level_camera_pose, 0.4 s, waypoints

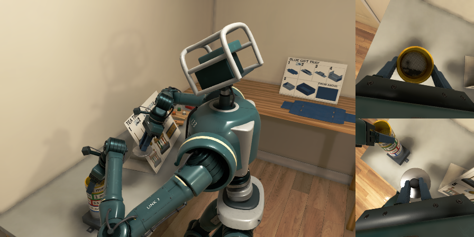R -145 652 1006, -43 89 -16, -35 0 94, 23. L -303 712 849, -44 88 19, 38 -1 93, 82. Base. Camera 898, 0 46 89, 100 0 0
R464663502457589484465500594023 L424678462456588519538499593082 B500500500

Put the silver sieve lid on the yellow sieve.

R464663502456589484465500594011 L424678462455587519538500593104
